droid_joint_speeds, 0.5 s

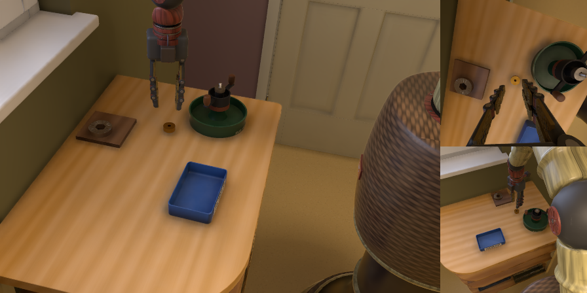R joints 8 39 31 73 0 38 -120, 682 -93 817, 0 0 -100, -93 -37 0, 42. Torso joints 251. Base. Camera 349 854 1479, 15 -76 -63, -97 -25 7

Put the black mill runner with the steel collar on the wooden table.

[0.09, -0.25, 0.02, 0.20, 0.01, 0.04, 0.28, 0.45, 0.000, 0.000, 0.000, 0.000]
